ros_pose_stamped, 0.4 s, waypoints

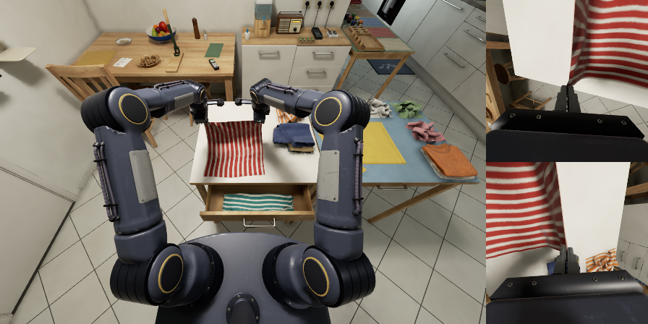R 680 -68 982, 36 0 -93, 93 0 36, 2. L 677 176 982, 36 1 -93, -93 0 -36, 2. Base. Head 0 56. Camera 45 0 1572, 56 0 -83, 0 -100 0
right_pose: {position: {x: 0.6801, y: -0.0682, z: 0.9822}, orientation: {x: 0.694, y: 0.697, z: 0.129, w: 0.128}}
right_gripper: {position: 0.0018}
left_pose: {position: {x: 0.6772, y: 0.1756, z: 0.9817}, orientation: {x: -0.694, y: 0.697, z: -0.126, w: 0.131}}
left_gripper: {position: 0.0018}
base: {forward: 0.0000, left: 0.0000, turn_left: 0.000}
head: {pan: -0.001, tilt: 0.979}

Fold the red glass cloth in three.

right_pose: {position: {x: 0.7133, y: -0.0730, z: 0.9505}, orientation: {x: 0.692, y: 0.695, z: 0.140, w: 0.139}}
right_gripper: {position: 0.0000}
left_pose: {position: {x: 0.7078, y: 0.1706, z: 0.9504}, orientation: {x: -0.694, y: 0.692, z: -0.137, w: 0.142}}
left_gripper: {position: 0.0000}
